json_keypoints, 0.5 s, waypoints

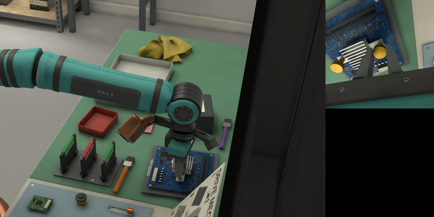R 854 123 65, 0 0 -100, -5 -100 0, 23. Camera 1078 -896 1056, -21 77 -60, 96 29 3
{"arm": {"points": [853.7, 122.7, 184.5, 855.0, 144.6, 64.5, 852.9, 101.2, 64.5]}}

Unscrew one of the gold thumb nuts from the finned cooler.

{"arm": {"points": [853.6, 122.6, 183.8, 854.7, 152.0, 63.9, 852.6, 93.6, 63.8]}}
